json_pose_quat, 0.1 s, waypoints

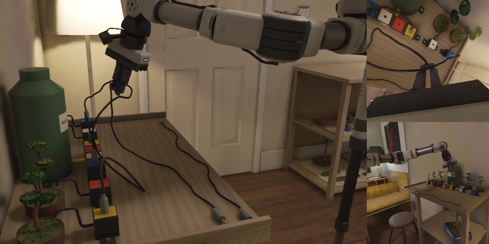R 883 32 166, 35 -8 -93, 82 -45 34, 11. Base. Camera 669 924 361, 4 -95 -31, -100 -4 0
{"arm": {"position": [0.883, 0.032, 0.166], "rotation": [0.126, 0.842, 0.508, 0.129], "gripper": 0.011}, "base": [0.000, 0.000, 0.000]}

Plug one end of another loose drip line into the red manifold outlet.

{"arm": {"position": [0.885, 0.051, 0.168], "rotation": [0.106, 0.858, 0.477, 0.160], "gripper": 0.000}}
